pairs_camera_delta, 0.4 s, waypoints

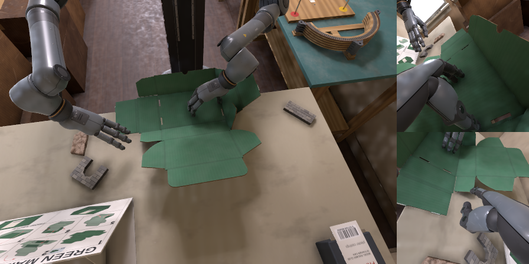R -327 2 732, -16 44 88, 97 24 6, 51, tips 35 81 93, 33 143 96, 6 155 99, -22 144 97. L 28 -105 848, -3 47 88, 97 -22 14, 93, tips 17 7 123, 29 -102 125, 6 -103 124, -18 -103 121. Base. Camera 1520, 1 -46 -89

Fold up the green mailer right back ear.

R: position x=+1 y=+15 z=+8 rotation rx=-2.2 ry=-1.5 rz=-3.2 grip=-1 thumb thumb_x=+0 thumb_y=+0 thumb_z=+0 index index_x=+0 index_y=+0 index_z=+0 middle middle_x=+0 middle_y=-2 middle_z=+2 ring ring_x=+0 ring_y=+0 ring_z=+0 | L: position x=+0 y=+4 z=+9 rotation rx=+0.9 ry=+0.5 rz=-0.4 grip=-1 thumb thumb_x=+1 thumb_y=-2 thumb_z=+0 index index_x=+0 index_y=+0 index_z=+0 middle middle_x=+0 middle_y=-4 middle_z=+0 ring ring_x=+0 ring_y=+0 ring_z=+0 | base forward=+0 left=+0 turn_left=+0.0
